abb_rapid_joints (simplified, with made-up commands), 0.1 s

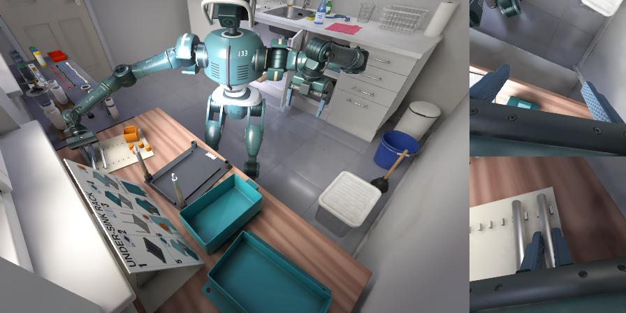R joints 67 62 -87 34 -33 65 -92, 544 -552 25, 52 48 -71, 68 -73 0, 16. L joints 120 72 -93 114 110 -110 20, 359 330 283, -1 0 -100, 43 90 0, 110. Torso joints 313. Base. Camera 1102 201 742, -69 -12 -71, -18 98 0
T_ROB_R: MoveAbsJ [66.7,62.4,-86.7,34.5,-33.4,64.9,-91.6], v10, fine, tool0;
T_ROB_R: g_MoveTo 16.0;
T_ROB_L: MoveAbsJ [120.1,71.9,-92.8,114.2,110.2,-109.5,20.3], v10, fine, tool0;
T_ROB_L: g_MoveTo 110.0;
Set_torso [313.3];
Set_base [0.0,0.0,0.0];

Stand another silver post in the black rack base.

T_ROB_R: MoveAbsJ [69.2,65.2,-87.4,39.7,-35.9,63.6,-89.0], v300, fine, tool0;
T_ROB_R: g_MoveTo 0.0;
T_ROB_L: MoveAbsJ [120.1,72.0,-92.8,114.3,110.2,-109.6,20.2], v10, fine, tool0;
Set_base [0.0,0.1,0.0];
